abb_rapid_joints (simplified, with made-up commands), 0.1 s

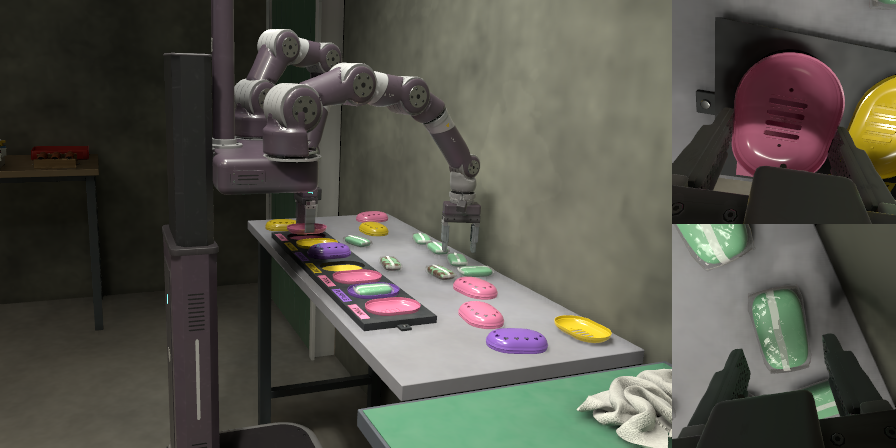R joints -12 70 16 52 0 41 -58, 564 -78 51, 0 0 -100, 94 -34 0, 66. L joints 23 29 58 112 -1 -19 -22, 228 260 50, 0 -1 -100, 0 -100 1, 84. Torso joints 805. Base. Camera -328 -1597 520, 32 92 -23, 94 -33 3
T_ROB_R: MoveAbsJ [-12.4,70.4,16.1,52.5,-0.2,40.8,-57.5], v10, fine, tool0;
T_ROB_R: g_MoveTo 66.4;
T_ROB_L: MoveAbsJ [23.3,29.2,57.9,112.2,-0.9,-19.0,-22.4], v10, fine, tool0;
T_ROB_L: g_MoveTo 84.0;
Set_torso [805.3];
Set_base [0.0,0.0,0.0];

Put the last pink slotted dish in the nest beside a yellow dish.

T_ROB_R: MoveAbsJ [-13.3,75.5,14.6,48.3,-0.1,41.0,-56.8], v300, fine, tool0;
T_ROB_L: MoveAbsJ [23.1,32.0,59.0,109.6,-0.8,-20.5,-22.3], v150, fine, tool0;
T_ROB_L: g_MoveTo 80.1;
